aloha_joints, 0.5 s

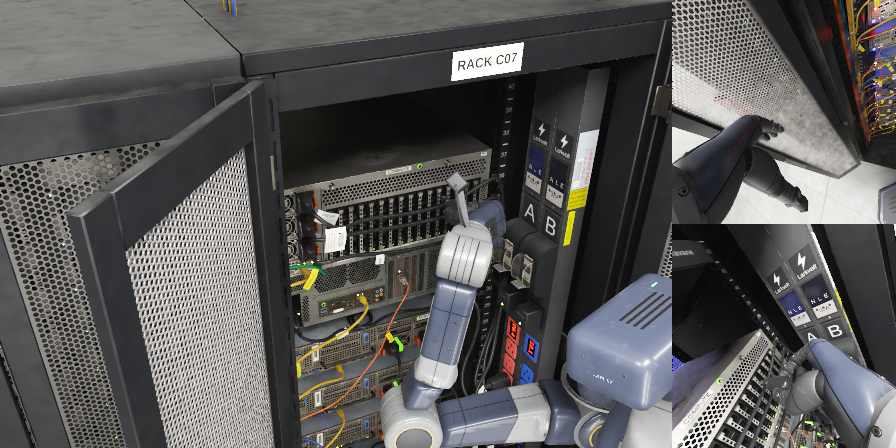R joints -26 94 3 96 -111 -97 68, 360 -346 1708, 66 -68 -32, -70 -71 5, 7, tips 15 31 124, 16 61 125, 7 45 63, -10 42 56, -22 42 51. L joints 71 102 -37 130 100 -105 64, 327 211 1427, 0 0 -100, -100 0 0, 96, tips 15 12 123, 21 -106 124, 4 -106 125, -13 -107 122, -28 -104 102. Torso joints 844. Camera 150 646 2252, 35 -79 -50, -92 -39 -3
[1.238, 1.776, -0.653, 2.275, 1.754, -1.827, 1.111, 1.00, 0.015, 0.012, 0.123, 0.021, -0.106, 0.124, 0.004, -0.106, 0.125, -0.013, -0.107, 0.122, -0.028, -0.104, 0.102, -0.447, 1.632, 0.057, 1.676, -1.929, -1.690, 1.193, 0.07, 0.015, 0.031, 0.124, 0.016, 0.061, 0.125, 0.007, 0.045, 0.063, -0.010, 0.042, 0.056, -0.022, 0.042, 0.051, 0.844]

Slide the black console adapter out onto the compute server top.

[1.237, 1.776, -0.653, 2.275, 1.754, -1.827, 1.112, 1.00, 0.015, 0.012, 0.123, 0.021, -0.106, 0.124, 0.004, -0.106, 0.125, -0.013, -0.107, 0.122, -0.028, -0.104, 0.102, -0.443, 1.673, 0.017, 1.651, -1.810, -1.476, 0.914, 0.00, 0.021, 0.072, 0.102, 0.025, 0.019, 0.100, 0.007, 0.045, 0.063, -0.011, 0.043, 0.056, -0.022, 0.042, 0.051, 0.844]
